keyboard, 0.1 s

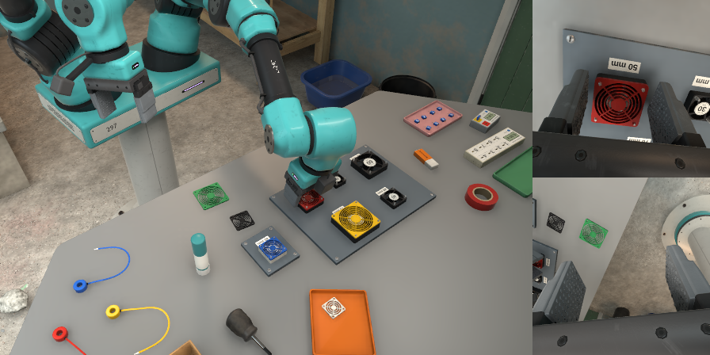R -250 482 661, 11 98 -14, -93 15 34, 80. L 79 678 651, -15 97 20, 81 0 59, 60. Camera 1562, 0 70 71, 100 0 0

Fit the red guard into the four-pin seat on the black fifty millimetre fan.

L> r4
